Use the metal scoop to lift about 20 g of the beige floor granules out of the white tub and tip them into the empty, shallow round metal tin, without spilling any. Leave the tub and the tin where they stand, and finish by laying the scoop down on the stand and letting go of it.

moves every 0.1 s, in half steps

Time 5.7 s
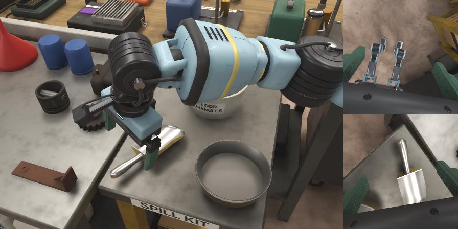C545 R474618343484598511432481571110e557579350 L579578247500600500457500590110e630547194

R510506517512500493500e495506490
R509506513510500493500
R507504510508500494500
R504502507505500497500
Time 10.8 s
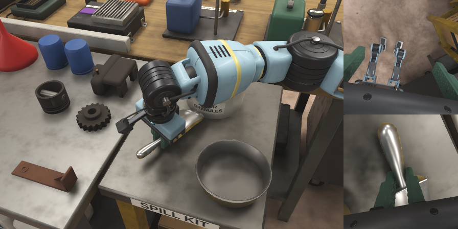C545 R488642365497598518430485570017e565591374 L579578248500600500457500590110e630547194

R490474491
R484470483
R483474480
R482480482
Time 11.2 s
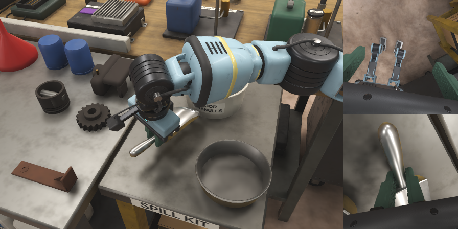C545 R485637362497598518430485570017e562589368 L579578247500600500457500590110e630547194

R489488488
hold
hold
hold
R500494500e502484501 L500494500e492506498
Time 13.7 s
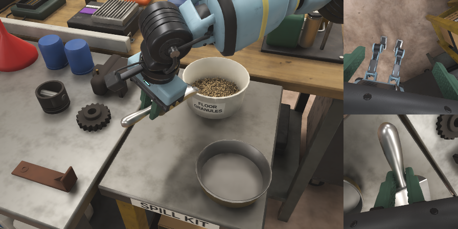C545 R484611360480596520433472569017e572548367 L579563248499600500457500590110e624543195

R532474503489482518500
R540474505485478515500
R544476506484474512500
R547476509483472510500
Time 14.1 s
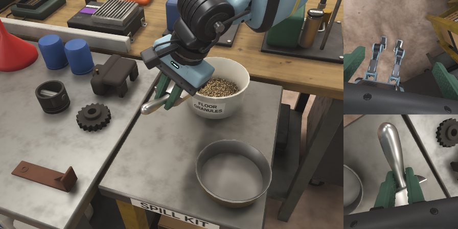C545 R493605361464593504426469560017e585548385 L579563248499600500457500590110e624543195

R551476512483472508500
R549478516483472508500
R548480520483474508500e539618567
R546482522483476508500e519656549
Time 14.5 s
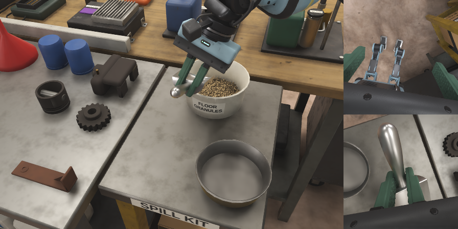C545 R502600364460590486417471548017e596566402 L579563247499600500457500590110e624543195

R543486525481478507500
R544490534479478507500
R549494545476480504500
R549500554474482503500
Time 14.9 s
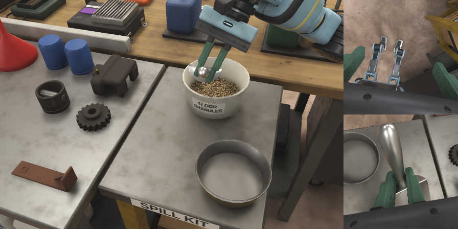C545 R514597371458582461411472537017e596600402 L579563247499600500457500590110e624543195

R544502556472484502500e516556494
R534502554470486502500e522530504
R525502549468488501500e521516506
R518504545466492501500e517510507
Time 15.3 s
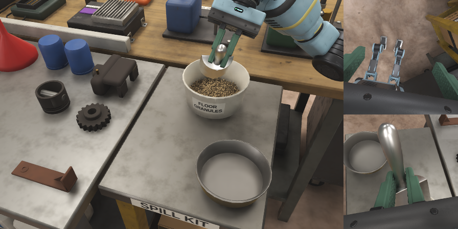C545 R521597380461571442409477533017e600609402 L579563248499600500457500590110e624543195

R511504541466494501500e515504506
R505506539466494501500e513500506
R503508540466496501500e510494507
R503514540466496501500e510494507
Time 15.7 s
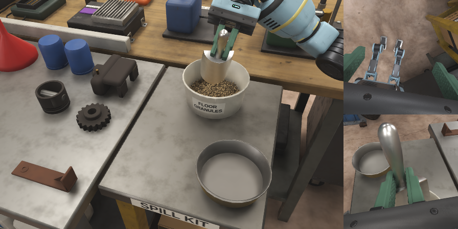C545 R523599391464550422407486534017e602609403 L579563248499600500457500590110e624543195

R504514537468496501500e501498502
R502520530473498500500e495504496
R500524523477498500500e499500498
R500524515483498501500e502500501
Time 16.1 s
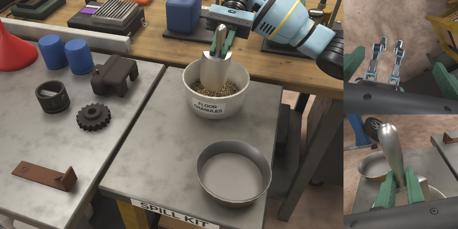C545 R524603397465532412406493534017e602609403 L579562248499600500457500590110e624543195

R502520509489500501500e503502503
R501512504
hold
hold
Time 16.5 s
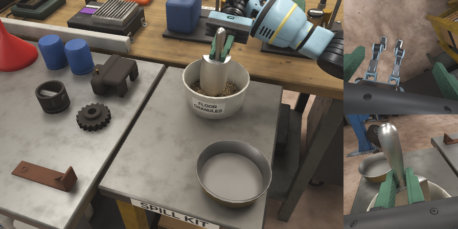C545 R524605399465527410406494535017e603609403 L579563248499600500457500590110e624543195

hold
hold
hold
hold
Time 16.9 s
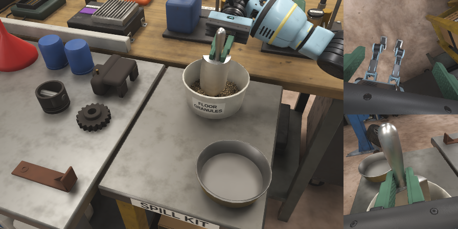C545 R524606399465527410406494535017e603609403 L579563248499600500457500590110e624543195

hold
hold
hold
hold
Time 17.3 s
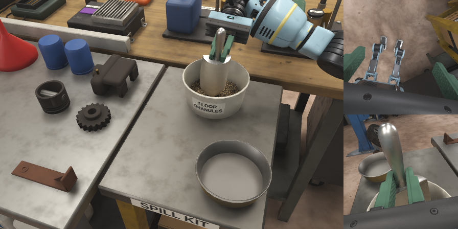C545 R524606399465527410406494535017e603609403 L579563248499600500457500590110e624543195

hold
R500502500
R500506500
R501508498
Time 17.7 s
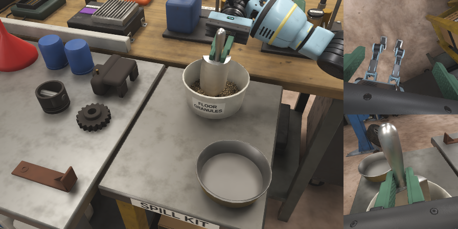C545 R524606398465527410406494535017e603610403 L579563248499600500457500590110e624543195

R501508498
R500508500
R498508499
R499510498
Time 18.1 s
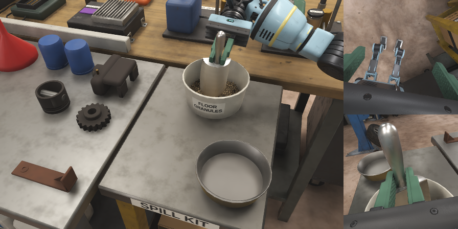C545 R524608398465527410406494535017e603610403 L579563247499600500457500590110e624543195

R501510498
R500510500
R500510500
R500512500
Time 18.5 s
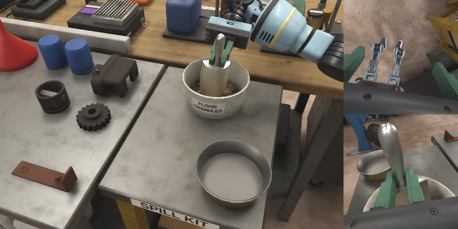C545 R524609398465527410406494535017e604611403 L579563247499600500457500590110e624543195

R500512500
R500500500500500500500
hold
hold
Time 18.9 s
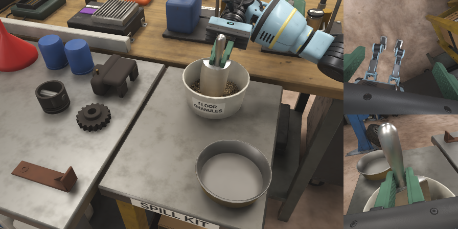C545 R524609398465527410406493535017e604611403 L579563247499600500457500590110e624543195

hold
hold
hold
hold
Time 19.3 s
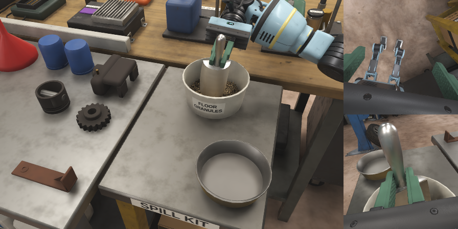C545 R524609398465527410406493535017e604611403 L579563247499600500457500590110e624543195

hold
hold
hold
hold
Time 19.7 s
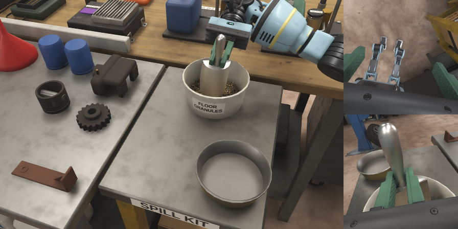C545 R524609398465527410406493535017e604611403 L579563247499600500457500590110e624543195

hold
hold
hold
hold
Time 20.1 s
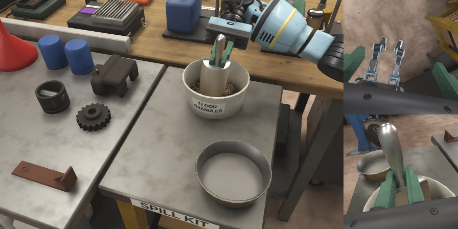C545 R524609398465527410406493535017e604611403 L579563247499600500457500590110e624543195

hold
hold
hold
hold
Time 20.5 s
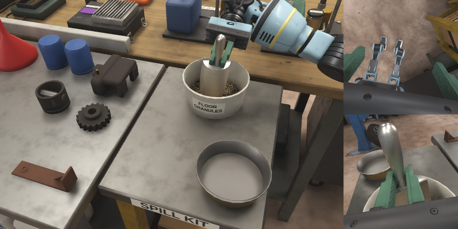C545 R524609398465527410406493535017e604611403 L579563247499600500457500590110e624543195

hold
hold
hold
R498500506501500498500
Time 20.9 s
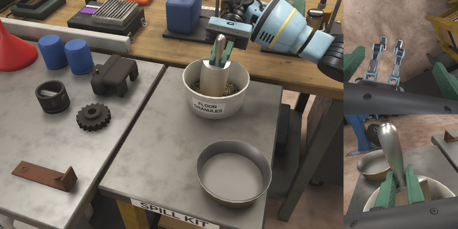C545 R524609398465527410406493535017e604611403 L579563247499600500457500590110e624543195

R499498510503500497500
R498498514511502497500
R498500514519504499500
R498504506525504499500
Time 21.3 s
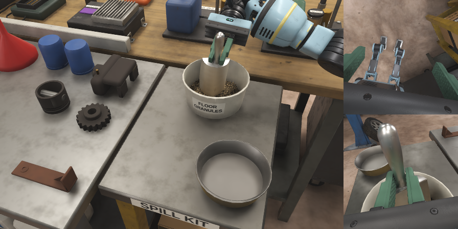C545 R523609400465532412407493535017e604608404 L579563247499600500457500590110e624543195

R499508498532504499500
R499510487535504500500
R500512479535504500500
R499514475535504500500
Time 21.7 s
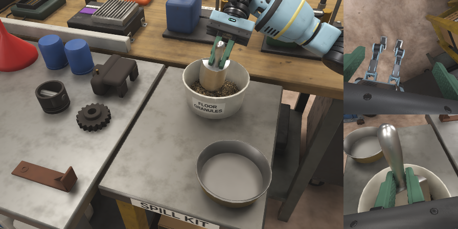C545 R523611398462555426408484535017e607609405 L579563247499600500457500590110e624543195

R500516473535502500500
R498514472534504499500
R496514472534506499500
R496512472534506497500
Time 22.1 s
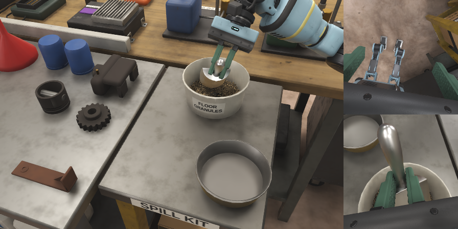C545 R523615392461573444409476532017e611611406 L579563248499600500457500590110e624543195

R495510474534506497500
R496506478534506497500
R495504482534506497500
R495502482534506497500
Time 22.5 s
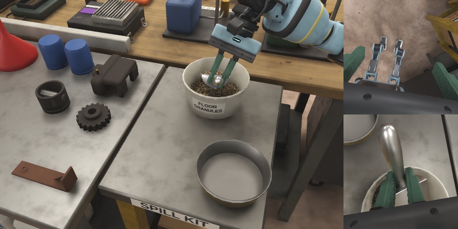C545 R522617387460585464409470530017e610607407 L579563248499600500457500590110e624543195

R494502484535508495500
R493500488535508495500
R493500488535508495500
R493500490533508495500
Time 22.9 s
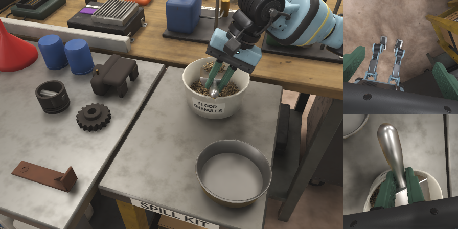C545 R520617384462592491410466526017e607599408 L579563248499600500457500590110e624543195

R492500491533508493500
R492500493533508493500
R492500493533508493500
R493500496533508493500
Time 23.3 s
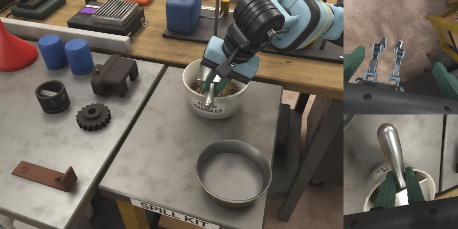C545 R518617383468593520410464523017e601588407 L579563248499600500457500590110e624543195

R493498496534508491500
R492500498532510490500
R492500500529510492500
R495498503525506493500
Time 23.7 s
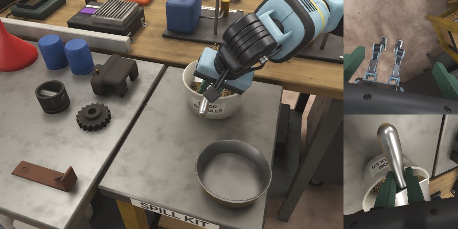C545 R516617382475587542409465520017e593577402 L579563247499600500457500590110e624543195

R495498496518504495500
R486500461509502496500
R479500436
R496498486502500501500
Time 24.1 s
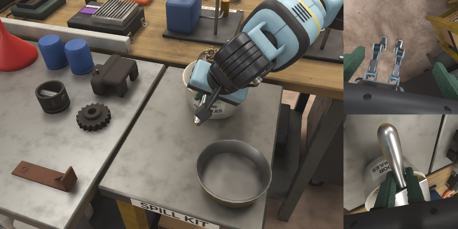C545 R513617375480583552408466519017e585567394 L579563248499600500457500590110e624543195

R516498546
R506500514
R487500457
R494498484
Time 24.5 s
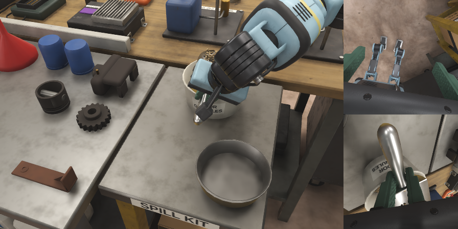C545 R514617376479583552408465519017e585567394 L580562248499600500457500590110e624543195

R513500541
R506502516
R489500459e473476471
R494496484
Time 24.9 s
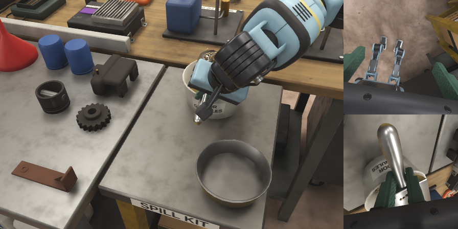C545 R514617376479583552408465519017e585568394 L580562248499600500457500590110e624543195

R514498546
R519502556
R509502526
R500498500
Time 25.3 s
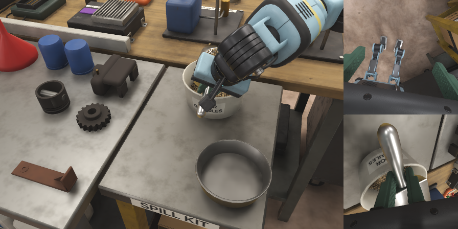C545 R516617383479583552408465519017e590573399 L580562248499600500457500590110e624543195

hold
hold
hold
R501500502
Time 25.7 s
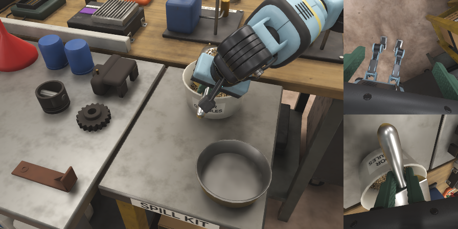C545 R516617383479583552408465519017e590573399 L579563248499600500457500590110e624543195

R499498502
hold
hold
R502500501
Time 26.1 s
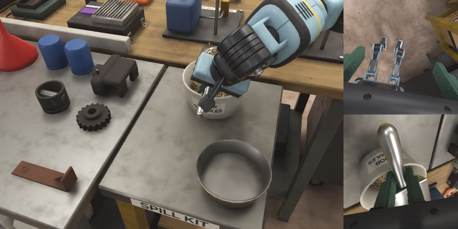C545 R516617383479583552408465519017e590573399 L579563248499600500457500590110e624543195

hold
hold
hold
hold
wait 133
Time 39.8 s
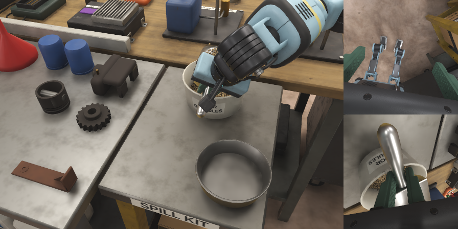C545 R516617383479583552408465519017e590573400 L579563248499600500457500590110e624543195

R497498482496506501500
R493496460489512503500
R488494442484516504500
R486494432482518505500
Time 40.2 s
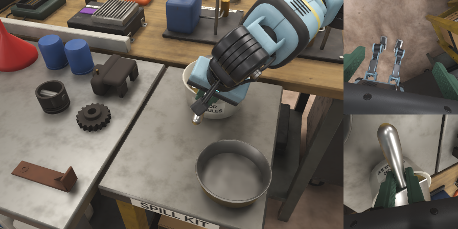C545 R514617376482586548411465529017e586568396 L579563248499600500457500590110e624543195

R485494423482520505500
R485496416482522505500
R484498412486522504500e459474447
R484500410490522505500
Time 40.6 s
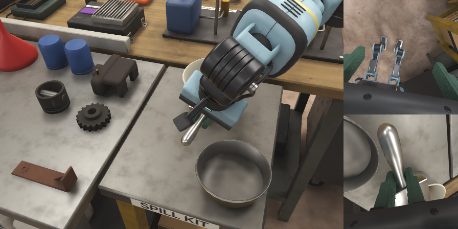C545 R510616355486591539420466549017e578561385 L579563248499600500457500590110e624543195

R484504410492522506500
R484504412490522505500
R488506419487520509500
R489508428484518512500
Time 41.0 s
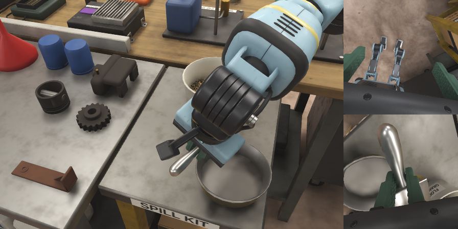C545 R507618337486593534432466564017e570557372 L579563247499600500457500590110e624543195

R493506438481516515500
R495506444478514519500
R497506453475512520500
R498502462475512520500e508514523
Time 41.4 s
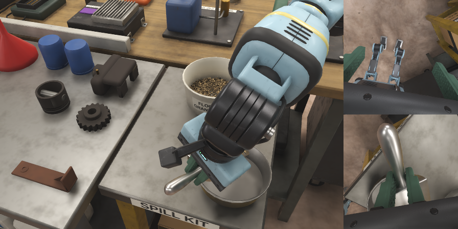C545 R506619326477595522443468575017e570557371 L579563247499600500457500590110e624543195

R499496475474508518500
R500494485472506517500
R500490492470504516500
R502492499471502514500
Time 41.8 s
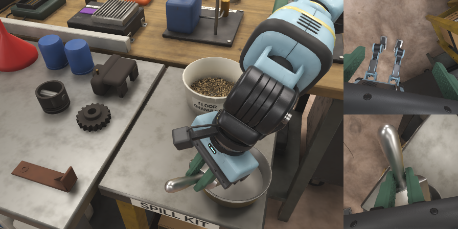C545 R506618322463593501451479585017e574561379 L579563248499600500457500590110e624543195

R504492501471502514500
R503494503473502513500
R503496503478502510500
R503496503485502508500
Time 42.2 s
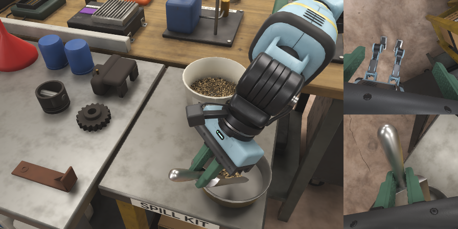C545 R506617322454588485454491589017e580567389 L579563248499600500457500590110e624543195

R501498502492500506500
hold
hold
hold
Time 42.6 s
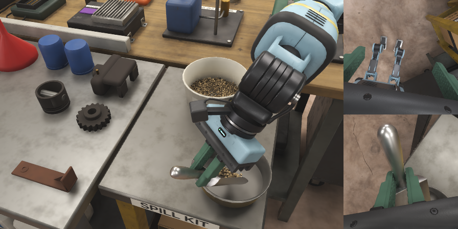C545 R506617322452586483454492589017e582568391 L579563248499600500457500590110e624543195

hold
hold
R499500498
R499500496
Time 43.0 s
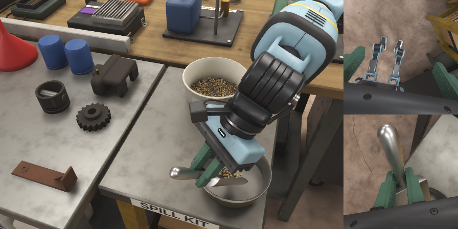C545 R506617322452586483454492589017e581568391 L579563248499600500457500590110e624543195

hold
hold
hold
hold
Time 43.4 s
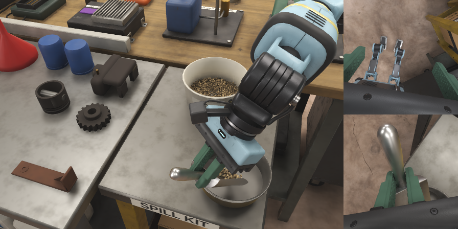C545 R506617322452586483454492589017e581568391 L579563248499600500457500590110e624543195

hold
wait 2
R501496502492498498500
R505496504485494494500
R507496506479490492500
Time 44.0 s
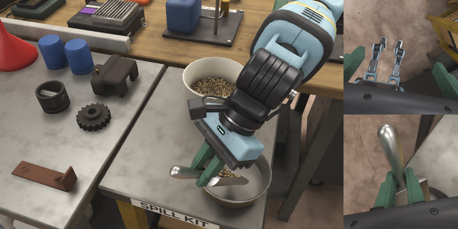C545 R507617322455586478452498588017e583569393 L579563247499600500457500590110e624543195

R508496509476488491500
R508496509472486490500
R508496507470486489500
R508498509470486489500
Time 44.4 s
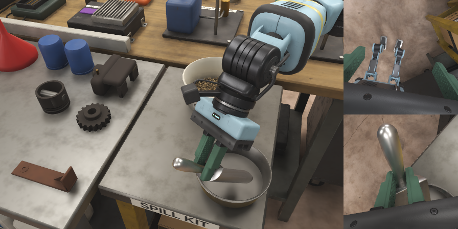C545 R509616324465582455445520581017e587574397 L579563248499600500457500590110e624543195

R507498510470486487500
R505498510470486489500
R505498510470486489500
R505500512470488489500
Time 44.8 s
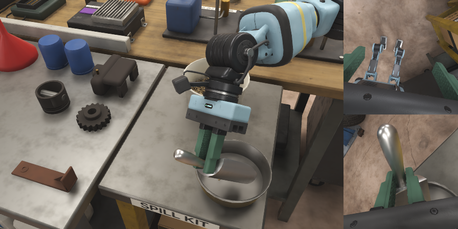C545 R510616326477572434439543567017e590578400 L579563248499600500457500590110e624543195

R502498513472488490500
R501500513471486492500
R501500511471486492500
R501498511471488492500
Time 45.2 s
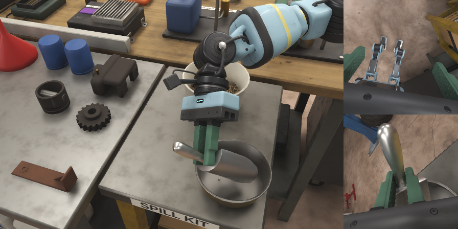C545 R510616328488558419437558551017e589579399 L579563248499600500457500590110e624543195

R500496508473488492500
R500496506474486495500
R500494506474486495500
R500494506474486495500
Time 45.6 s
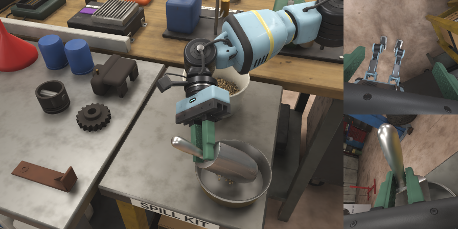C545 R511614330500538407436571529017e585580396 L579563248499600500457500590110e624543195

R501492504476486497500
R501492504478488498500
R501494504478490498500
R501496502482490497500
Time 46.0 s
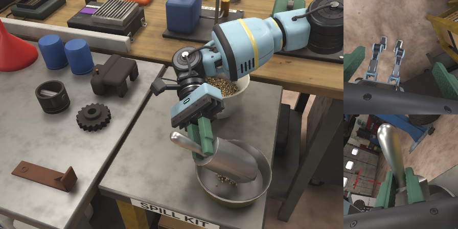C545 R511613331510520403436576510017e580581391 L579563248499600500457500590110e624543195

R500498508486492498500
R492500535e480504482
R485500552e481502480
R497498510501500498500e495494494
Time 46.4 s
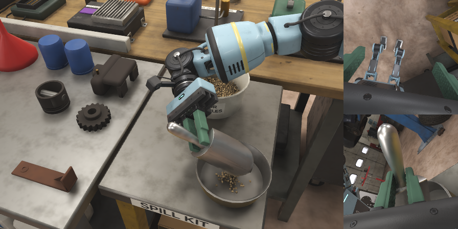C545 R509612338513514402436577503017e576582387 L579563247499600500457500590110e624543195

R511500462
R503498490
R491500537
R497502510
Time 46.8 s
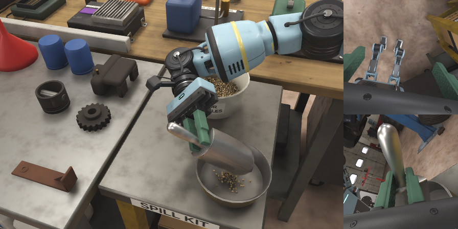C545 R509612338513514402437577503017e575582387 L579563247499600500457500590110e624543195

R510500457
R513498456
R507498483
hold
